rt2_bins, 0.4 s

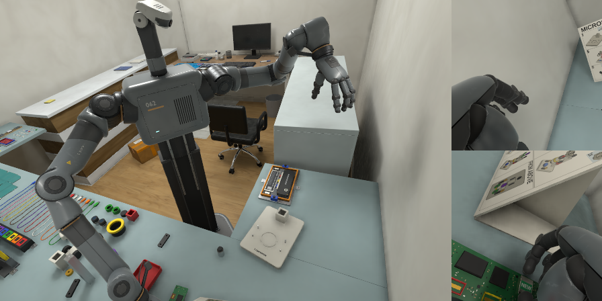R 582 -246 14, 0 0 -100, 79 61 0, 10, tips 17 28 108, 26 65 109, 6 44 75, -13 40 67. L 428 456 525, 0 0 -100, -100 0 0, 96, tips 17 13 122, 29 -106 123, 6 -107 125, -18 -107 121. Base. Camera 962 -95 877, -77 26 -58, 40 91 -12

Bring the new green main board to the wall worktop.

0 128 128 128 128 128 128 248 128 132 128 128 124 128 128 128 128 128 128 128 128 128 128 128 128 128 0 128 128 128 128 128 128 128 128 128 128 128 128 128 128 128
